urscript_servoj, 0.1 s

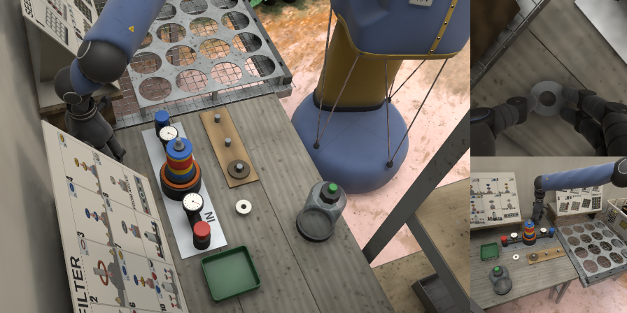R joints -29 127 -15 70 -51 45 34, 603 -968 31, 0 1 -100, 53 84 0, 32, tips 0 -27 176, 15 27 178, -15 27 178. Torso joints 455. Base. Camera 1248 -737 981, -56 9 -82, 7 100 7
servoj([-0.5062, 2.2089, -0.2681, 1.2256, -0.8948, 0.7911, 0.5958])
rq_move(202)
set_thumb([0.000, -0.027, 0.176])
set_index([0.015, 0.027, 0.178])
set_middle([-0.015, 0.027, 0.178])
set_torso([0.455])
set_base([0.000, 0.000, 0.0000])

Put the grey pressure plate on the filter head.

servoj([-0.5012, 2.2166, -0.2714, 1.2225, -0.9007, 0.8005, 0.5917])
rq_move(226)
set_thumb([0.000, -0.018, 0.173])
set_index([0.015, 0.020, 0.176])
set_middle([-0.015, 0.020, 0.175])
